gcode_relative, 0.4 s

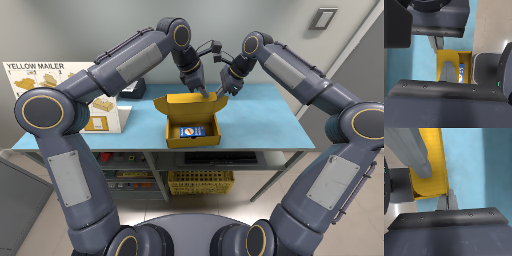R 538 -98 163, 10 42 -90, 99 2 12, 3. L 500 -50 210, 14 -43 -89, -99 -1 -16, 0. Base. Head 0 49. Camera 51 -1 534, 66 0 -75, 0 -100 0

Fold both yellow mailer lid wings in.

T1 G91 G1 X0.0 Y0.3 Z0.0 A0.2 B-0.1 C0.1 S27.8
T2 G91 G1 X3.7 Y2.8 Z9.9 A0.0 B0.3 C0.2 S0.0
